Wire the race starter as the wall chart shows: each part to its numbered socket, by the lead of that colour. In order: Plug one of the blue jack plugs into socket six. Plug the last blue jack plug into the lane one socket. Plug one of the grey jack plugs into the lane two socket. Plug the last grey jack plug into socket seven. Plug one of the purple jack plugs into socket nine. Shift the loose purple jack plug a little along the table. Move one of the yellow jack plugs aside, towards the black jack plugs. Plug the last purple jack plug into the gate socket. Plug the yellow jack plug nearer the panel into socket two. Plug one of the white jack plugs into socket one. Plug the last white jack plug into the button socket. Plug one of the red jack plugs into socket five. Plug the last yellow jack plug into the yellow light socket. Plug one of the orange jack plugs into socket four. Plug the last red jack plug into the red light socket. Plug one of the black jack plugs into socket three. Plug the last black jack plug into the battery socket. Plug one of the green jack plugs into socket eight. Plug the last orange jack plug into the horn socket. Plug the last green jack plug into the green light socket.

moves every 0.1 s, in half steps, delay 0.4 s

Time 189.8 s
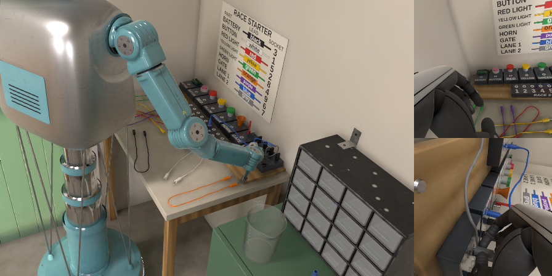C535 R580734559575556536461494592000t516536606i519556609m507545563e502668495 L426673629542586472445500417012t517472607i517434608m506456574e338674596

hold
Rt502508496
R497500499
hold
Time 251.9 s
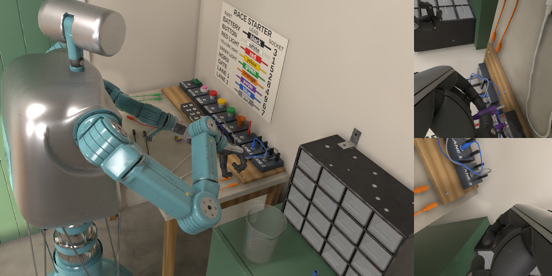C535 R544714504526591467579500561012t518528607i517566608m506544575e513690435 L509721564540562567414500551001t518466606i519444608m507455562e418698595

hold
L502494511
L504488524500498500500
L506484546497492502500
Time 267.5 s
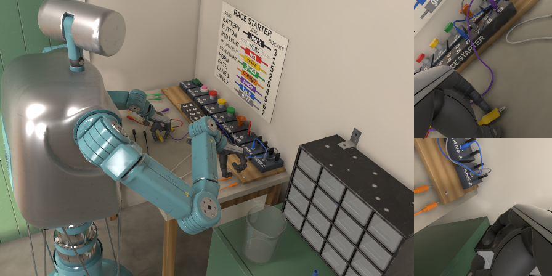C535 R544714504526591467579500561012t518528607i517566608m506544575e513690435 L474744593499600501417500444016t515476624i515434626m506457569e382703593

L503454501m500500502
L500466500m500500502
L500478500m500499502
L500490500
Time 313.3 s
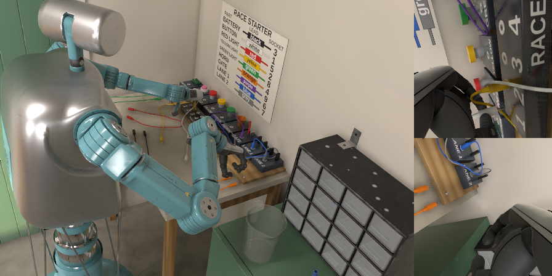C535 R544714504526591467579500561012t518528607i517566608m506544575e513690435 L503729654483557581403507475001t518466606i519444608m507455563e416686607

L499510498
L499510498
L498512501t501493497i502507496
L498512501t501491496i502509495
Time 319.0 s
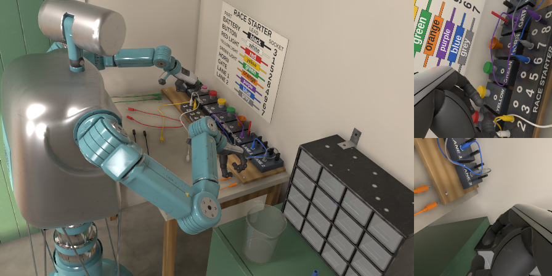C535 R544714504526591467579500561012t518528607i517566608m506544575e513690435 L497708629501595532400503495012t517472606i517434608m506457574e401672617

L481490438443522511500
L485494443448522512500
L488498455463516510500
L492502469480508506500
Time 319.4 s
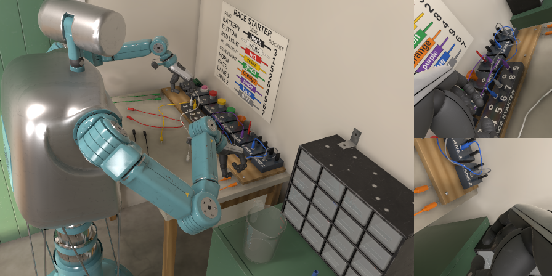C535 R544714504526591467579500561012t518528607i517566608m506544575e513690435 L492703613499599488401501512012t517472606i517434608m506457574e399670618

L495504484491502504500
hold
L500500500
hold
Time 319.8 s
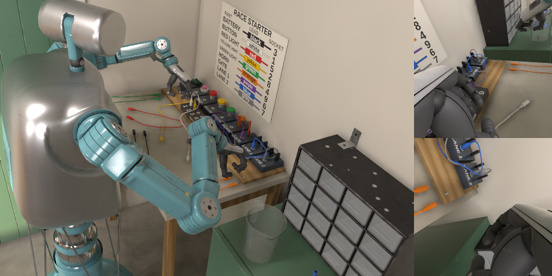C535 R544714504526591467579500561012t518528607i517566608m506544575e513690435 L488701600488589455404500527012t517472606i517434608m506457574e403673617

hold
hold
hold
L502502499
hold
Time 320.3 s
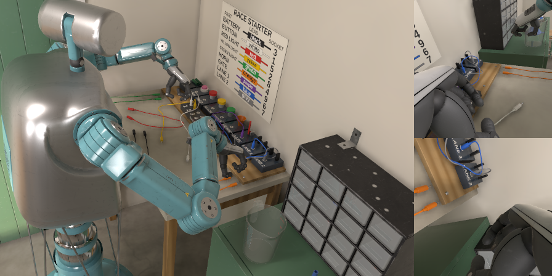C535 R544714504526591467579500561012t518528607i517566608m506544575e513690435 L488701597486586452404500528012t517472606i517434608m506457574e403674616

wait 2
B500501497
B499505486
B498512469
B498518453
B498521443
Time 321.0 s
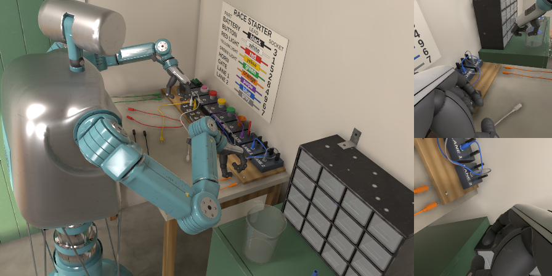C535 R544714504526591467579500561012t518528607i517566608m506544575e513690435 L488701597486586452404500528012t517472606i517434608m506457574e403674616

B497522441
B497520446
B498516457
B499510474
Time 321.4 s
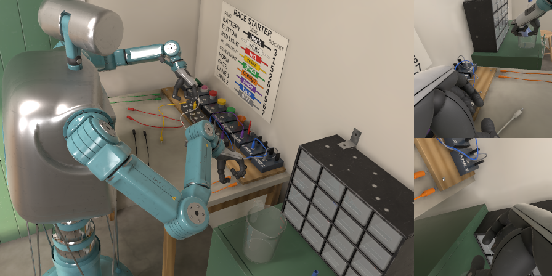C535 R541714494522591464585500552012t518528607i517566608m506544575e505690430 L496701593481586454408500538012t517472606i517434608m506457574e412674620

B500503491
hold
hold
hold
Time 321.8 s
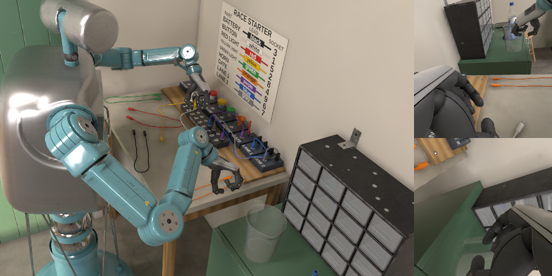C535 R536714481517591461592500539012t518528607i517566608m506544575e489690422 L506701586474586457415500552012t517472606i517434608m506457574e429674625

hold
L498510497498492501500
L496524491497482502500
L494554483492466503500
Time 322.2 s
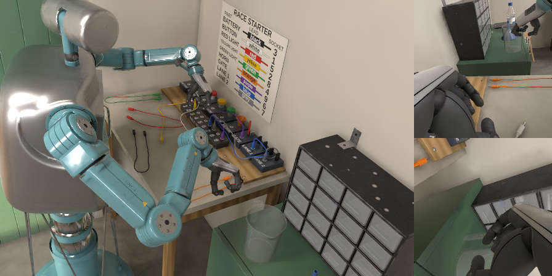C535 R536714480516591461592500538012t518528607i517566608m506544575e488690422 L507701585474586457415500552012t517472606i517434608m506457574e431674626

L493580474488452503500
L488600467488450503500
L489610464489456502500
L493608467491470501500
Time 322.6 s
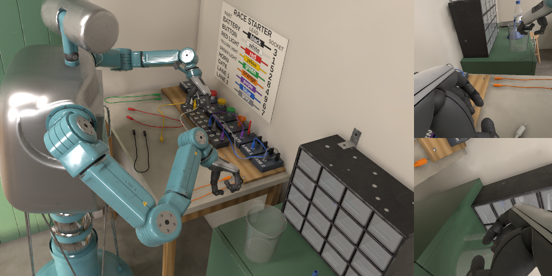C535 R536714480516591461592500538012t518528607i517566608m506544575e488690422 L507705583477585453410500544012t517472606i517434608m506457574e428675626

L496598472496482501500
L497572481
L497544488
L499522496
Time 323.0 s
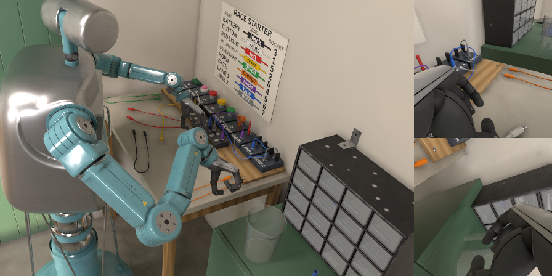C535 R536714480516591461592500538012t518528607i517566608m506544575e488690422 L505727576493580441401500511012t517472606i517434608m506457574e416683626

hold
hold
hold
L499502491500498500500
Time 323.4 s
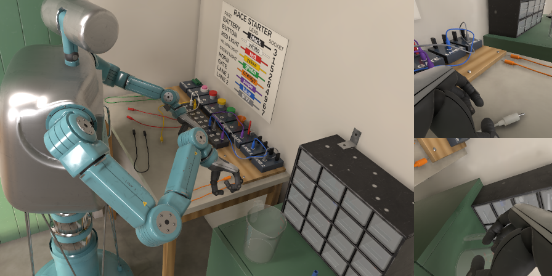C535 R536714480516591461592500538012t518528607i517566608m506544575e488690422 L505740572496580440400499506012t517472606i517434608m506457574e414690621

L497504481
L498510471502498499500
L497514466
L495520467
L496524472
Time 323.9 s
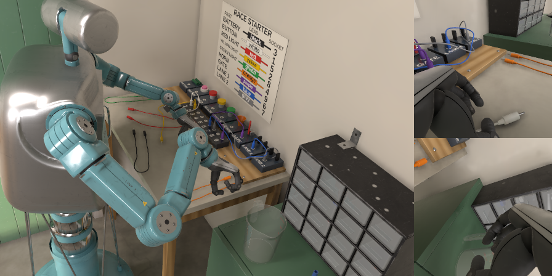C535 R536714480516591461592500538012t518528607i517566608m506544575e488690422 L505741572496580440400500506012t517472606i517434608m506457574e414691621

L498522482
L500518493
L500514500
L500512500
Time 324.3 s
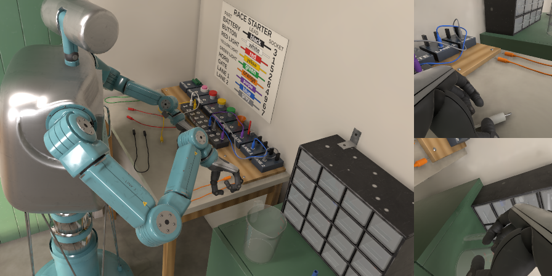C535 R536714480516591461592500538012t518528607i517566608m506544575e488690422 L504744565497580441400500505012t517472606i517434608m506457574e414693618

hold
hold
Lt500498500i500503500
Lt500496500i500505500
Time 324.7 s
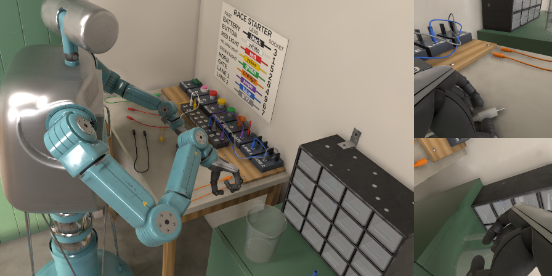C535 R536714480516591461592500538012t518528607i517566608m506544575e488690422 L504748563497580440400500505012t517472606i517434608m506457574e414695616

hold
Lt500496500i501505500
Li501505500
Li501505500
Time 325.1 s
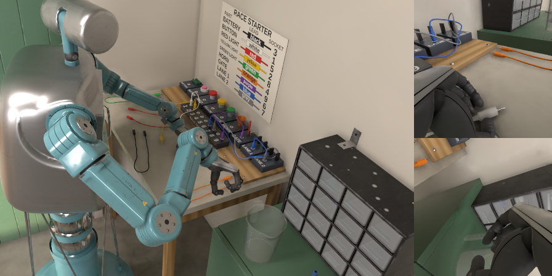C535 R536714480516591461592500538012t518528607i517566608m506544575e488690422 L504748563498580440400500505012t518472606i517435608m506457574e414696616

Lt499498500i500505500
Lt500501500i500501500
Lt500497499i500503498m500500498
L498504501t500493497i501506496m500500497
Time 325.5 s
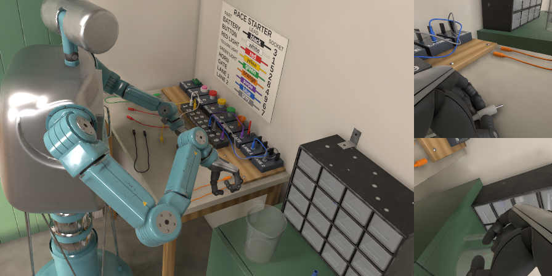C535 R536714480516591461592500538012t518528607i517566608m506544575e488690422 L504748563497580441400500505004t518468606i519441608m506457574e414696616

Lt500492496i501507496m500500497
Lt501492496i502508496m500500497
Lt501492497m500500497
Lm500500497
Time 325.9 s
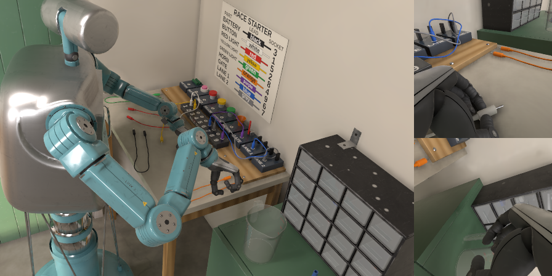C535 R536714480516591461592500538012t518528607i517566608m506544575e488690422 L504748563497580441400500505002t518467606i519444608m506457574e414696616

Li501509496m500500497
L500500500
L498494501i500509495m500500497
L499482503
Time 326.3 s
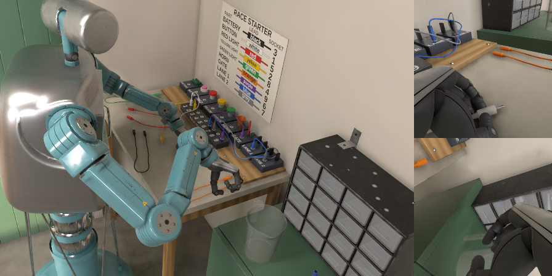C535 R536714480516591461592500538012t518528607i517566608m506544575e488690422 L504749563497580441400500505000t518465605i520444607m506457569e414696616

L498462511t501495497i501506496m500500497e497478521
L493446522503500501500t501497499i501504498m500499498
L486434540514504500500
L483424559527508497500t500496498i500506497m500499499
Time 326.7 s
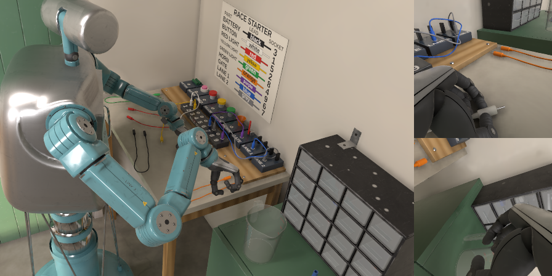C535 R536714480516591461592500538012t518528607i517566608m506544575e488690422 L504748563497580441400500505000t518465606i519444608m506456566e414695616

L478422576536510496500t500494497i501507496
L474428588543512496500t501493497
L473432598547514496500t501492496i502508495
L474440603548514493500i502509495
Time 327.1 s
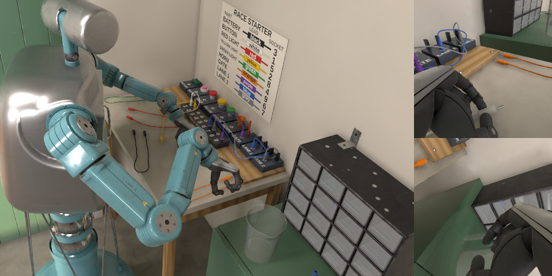C535 R536714480516591461592500538012t518528607i517566608m506544575e488690422 L502738568497583445400500506001t518466606i519444608m506456563e412689622

L476448606548516490500
L475456609550516489500t501490496i501510494
L479462611550514489500t501492496i501509495
L480468613549514487500t501495498i501506497
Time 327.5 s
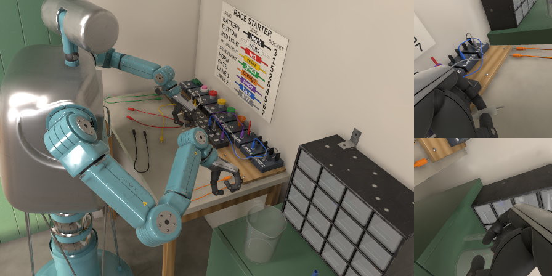C535 R536714480516591461592500538012t518528607i517566608m506544575e488690422 L497722588497596473401501514001t518465606i519444608m506455563e407672632

L484474615550514484500t501496498i501505497
L487480616548516483500
L491488618547516481500
L498496621546514479500
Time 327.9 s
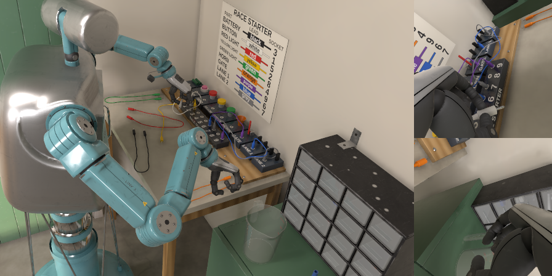C535 R536714480516591461592500538012t518528607i517566608m506544575e488690422 L492712613504599510403501525001t518465606i519444608m506455563e399656636

L506506620545514478500
L514514617542514477500i501506497
L522522603535512480500t500494498
L530528586528510484500t501493497i502508496
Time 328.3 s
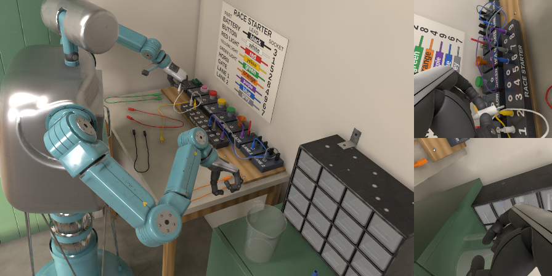C535 R536714480516591461592500538012t518528607i517566608m506544575e488690422 L490707640520588543407502537001t518465606i519444608m506455563e391640636

L535534575523508487500t501492497i502509495
L542540568515504490500t501491496i502510494
L548546562512502492500
L555544552t501490495
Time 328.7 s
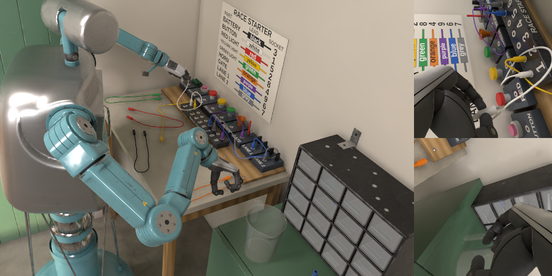C535 R536714480516591461592500538012t518528607i517566608m506544575e488690422 L493709665538567564412504547001t518465606i519444608m506455563e391643636

L554546539
L547534524501500497500
L532524513
L516512506t501491496i500509495
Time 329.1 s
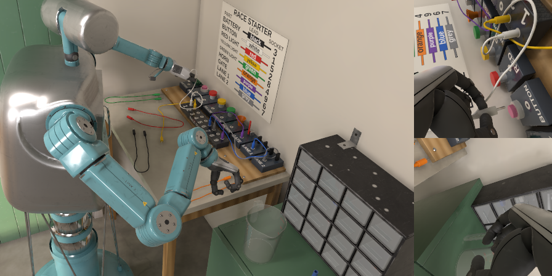C535 R536714480516591461592500538012t518528607i517566608m506544575e488690422 L501717681545555570415504552001t518466606i520444608m506455563e400658636

Lt500494498i499506497
L503500501500498500500t500495498
hold
L500500500t501495498
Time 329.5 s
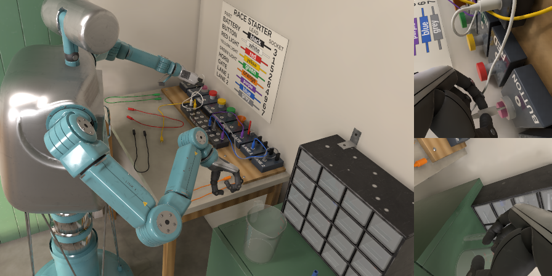C535 R536714480516591461592500538012t518528607i517566608m506544575e488690422 L510725687546554570415504553001t518466606i521444608m506455563e414666633

hold
hold
L499502498
L496504498498500501500
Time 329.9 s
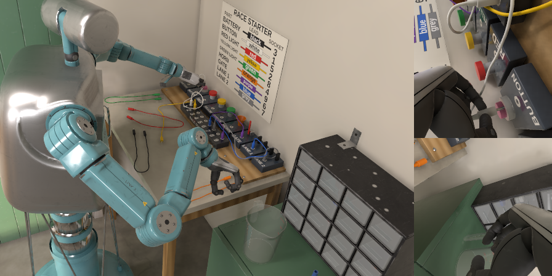C535 R536714480516591461592500538012t518528607i517566608m506544575e488690422 L511725687546554571415504552001t517466606i519445608m506455563e416667633

L492504495496500501500
L494504494
L495504496
hold
hold
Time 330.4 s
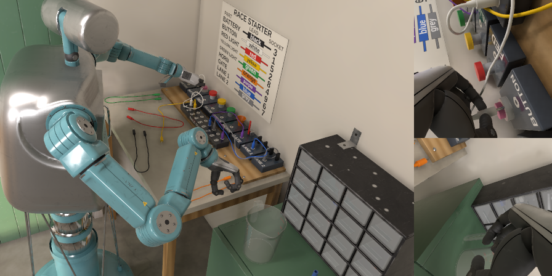C535 R536714480516591461592500538012t518528607i517566608m506544575e488690422 L511726687546554571415504552001t517466606i519445608m506455563e415667633

hold
L500504500498500501500t501494497
L500506500
L500508500i501507496
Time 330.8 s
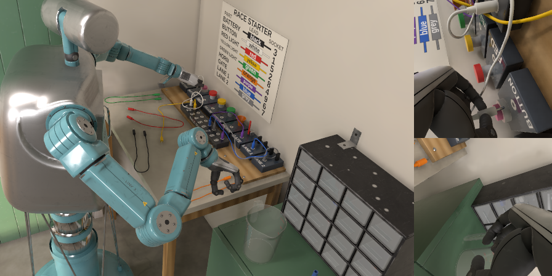C535 R536714480516591461592500538012t518528607i517566608m506544575e488690422 L510727686546555570415505552001t517466606i519445608m506455563e414667633

L500512500
L500510500
L500508500
L500508500
L500508500
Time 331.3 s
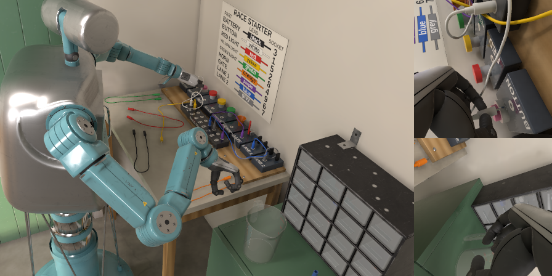C535 R536714480516591461592500538012t518528607i517566608m506544575e488690422 L510728686545556569415505552001t517466606i519445608m506455563e415667633

L500508500
L500508500
L500512500
L500514500t501493497
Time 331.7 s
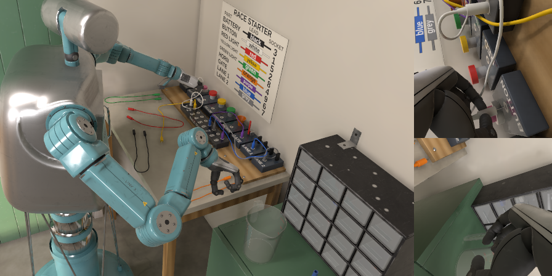C535 R536714480516591461592500538012t518528607i517566608m506544575e488690422 L510730686545556569415505552001t517466606i519445608m506455563e415669632

Lt502492496i502508495
Lt502491496i502509495
Lt502489495i502511494
Lt502488494i502512493
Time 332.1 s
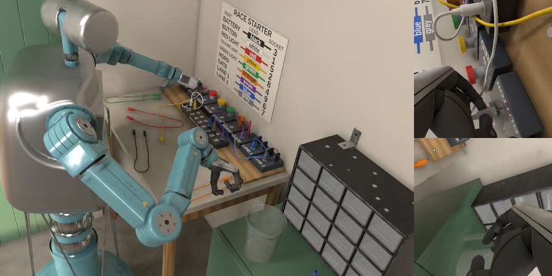C535 R536714480516591461592500538012t518528607i517566608m506544575e488690422 L510731686546556569415505552001t517466606i519445608m506455563e416670632

L500506500t503485492i503514491
L500510500t503484491i503515490
L499516498
L499520498
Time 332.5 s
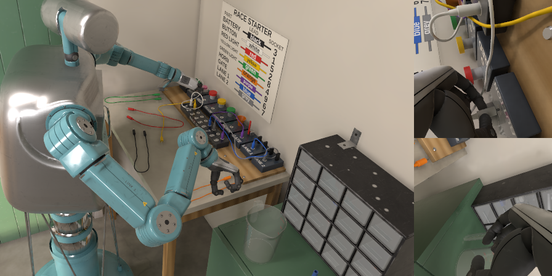C535 R536714480516591461592500538012t518528607i517566608m506544575e488690422 L510732686546556569415505552001t517465606i519445608m506455563e416670632

L497522499
L499524498i503516489
L499528498
L499528498
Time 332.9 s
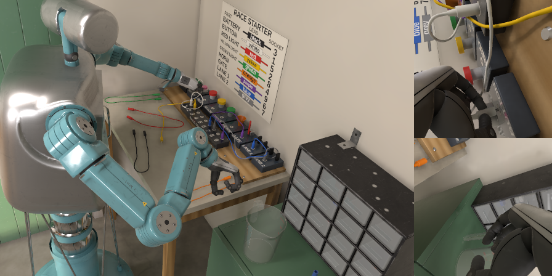C535 R536714480516591461592500538012t518528607i517566608m506544575e488690422 L510732686546556569415505552000t516465606i519444609m506455563e417671631

L499524498
hold
L501522497
L500512500
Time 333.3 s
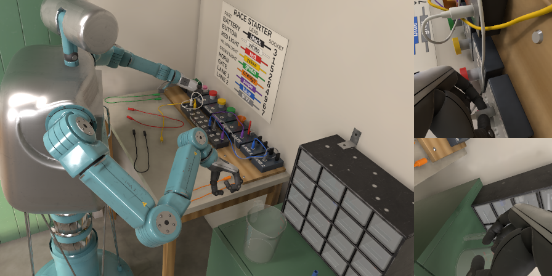C535 R536714480516591461592500538012t518528607i517566608m506544575e488690422 L510734686546556569415506552000t515465606i519444609m506455563e417673631

L500502500
L500500500
hold
hold
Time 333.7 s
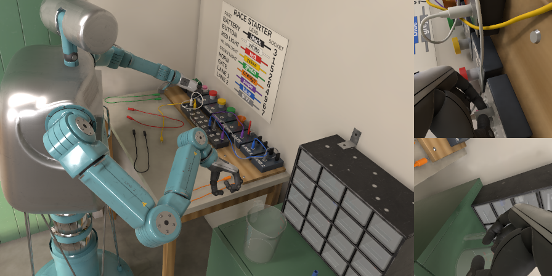C535 R536714480516591461592500538012t518528607i517566608m506544575e488690422 L510734686546555569415506552000t514465605i518444609m506455563e418673630

hold
Lt504486493i503514491m500500501
Lt503494498i501505495m500501505
Lt502504500i499494499m500502508
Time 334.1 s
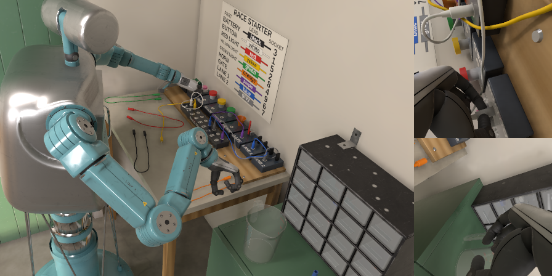C535 R536714480516591461592500538012t518528607i517566608m506544575e488690422 L510734686545556569415505552000t515465606i519444609m506455563e417672631

Lt502506501i499490499m500501506
Lt502507501i499489500
Li499494500m500500502
Lt500502500m500500504
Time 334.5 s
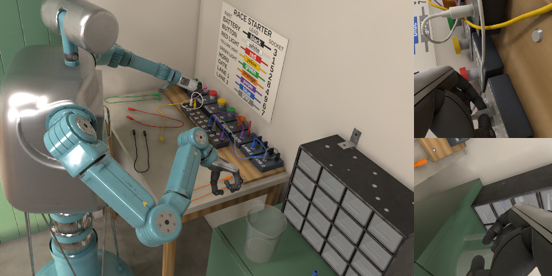C535 R536714480516591461592500538012t518528607i517566608m506544575e488690422 L510734686546556569415505552000t516465606i519444608m506456566e417672631

hold
L499498498i500501500
L497494495
L492484488
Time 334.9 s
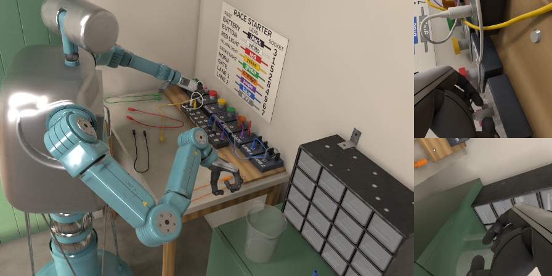C535 R536714480516591461592500538012t518528607i517566608m506544575e488690422 L510734686545556569415505552012t518472607i517433607m506457571e417672631

L486472483
L488458482
L490444485
L495442484
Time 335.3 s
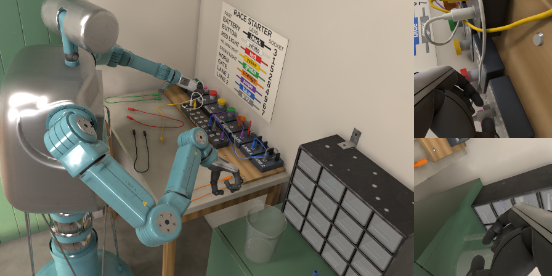C535 R536714480516591461592500538012t518528607i517566608m506544575e488690422 L509733685545556569415505552012t518472606i517434607m506457574e416672631

L497450485497502502500
L498460487496502505500
L498462487
L497468481495500503500
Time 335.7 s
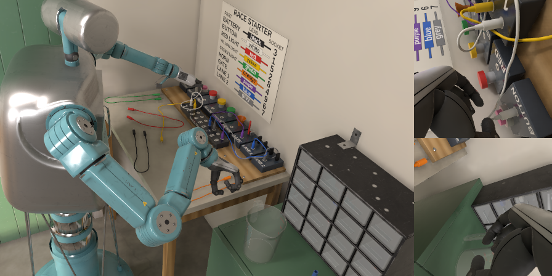C535 R536714480516591461592500538012t518528607i517566608m506544575e488690422 L507723682545556570415505552012t518472606i517434607m506457574e408665634

L495478474493500504500
L496482472493500504500
L496486469493500504500
L496486469493500504500
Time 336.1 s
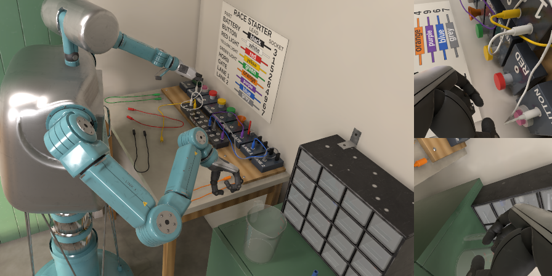C535 R536714480516591461592500538012t518528607i517566608m506544575e488690422 L506714678545558568415504552012t518472606i517434607m506457574e406654637

L496484469494500506500
L496482469496500505500
L495482460493500504500
L492486448490500507500
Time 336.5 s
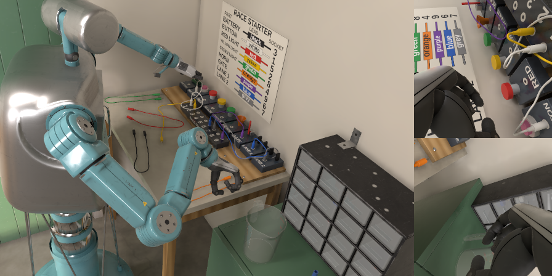C535 R536714480516591461592500538012t518528607i517566608m506544575e488690422 L505711672543563565415504552012t518472606i517434607m506457574e404646637

L494484439489502509500
L494482432489502509500
L493480412486500511500e483512496
Re501504502 L491478394484500513500e487514499
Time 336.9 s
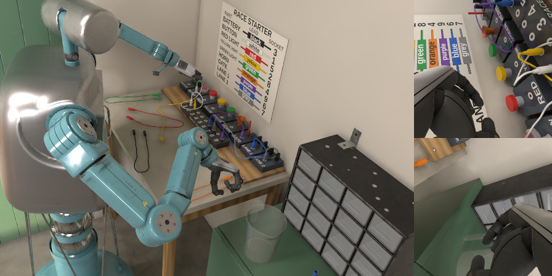C535 R536714480516591461592500538012t518528607i517566608m506544575e488690422 L504707663540567562415503552012t518472606i517434607m506457574e402642637

L488482386483502514500e496506498
L488486391482502512500e509496499
Re498500501 L491488398483502511500e517494501
L492494414486500511500
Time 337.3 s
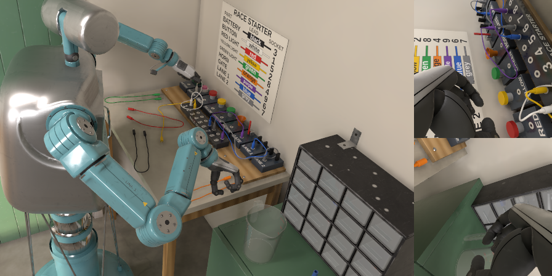C535 R536714480516591461592500538012t518528607i517566608m506544575e488690422 L502703646535576555415501552012t518472606i517434607m506457574e398643637

L492502441490500507500
L497504466
hold
L501500497
